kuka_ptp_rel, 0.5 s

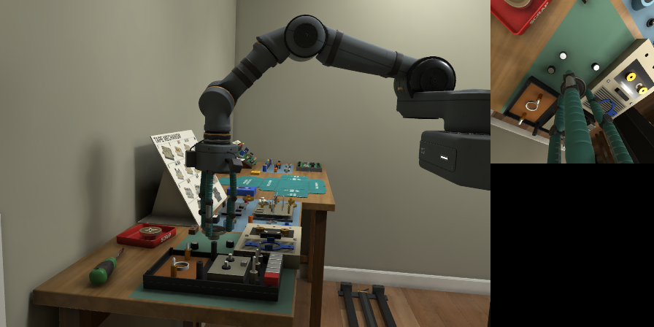R joints 59 -67 65 71 -13 51 0, 603 -74 71, 1 1 -100, -11 -99 -1, 56. Torso joints 845. Base. Camera 399 845 350, 14 -98 -13, -99 -15 3

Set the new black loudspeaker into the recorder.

PTP_REL {A1 -13.10, A2 4.24, A3 -3.45, A4 -5.90, A5 -3.54, A6 11.24, A7 22.35}
GRIP(46.4)
